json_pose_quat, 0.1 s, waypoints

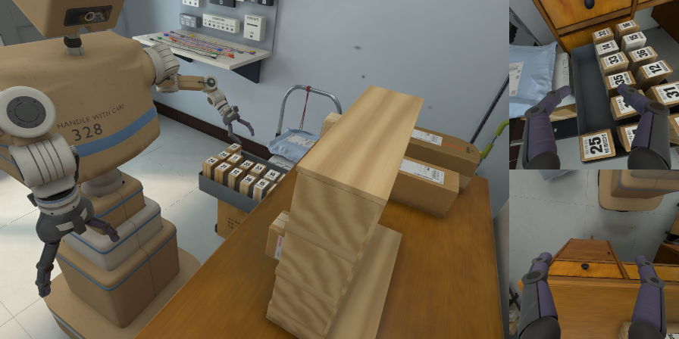R 349 -279 406, 0 0 -100, 0 100 0, 126, tips 0 -74 146, 0 74 147. L 179 634 209, 79 -6 -60, -18 -97 -14, 72, tips 0 45 146, 0 -44 146. Base. Camera 786 -456 915, -36 73 -58, 86 50 8
{"right": {"position": [0.349, -0.279, 0.406], "rotation": [0.001, 0.000, -1.000, 0.001], "gripper": 0.126, "thumb": [0.000, -0.074, 0.146], "index": [0.000, 0.074, 0.147]}, "left": {"position": [0.179, 0.634, 0.209], "rotation": [0.022, -0.888, 0.115, -0.445], "gripper": 0.072, "thumb": [0.000, 0.045, 0.146], "index": [0.000, -0.044, 0.146]}, "base": [0.000, 0.000, 0.000]}

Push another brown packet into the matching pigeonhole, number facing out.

{"right": {"position": [0.349, -0.280, 0.406], "rotation": [0.001, 0.000, -1.000, 0.000]}, "left": {"position": [0.106, 0.662, 0.182], "rotation": [0.001, -0.924, 0.018, -0.383]}, "base": [0.001, 0.000, 0.000]}
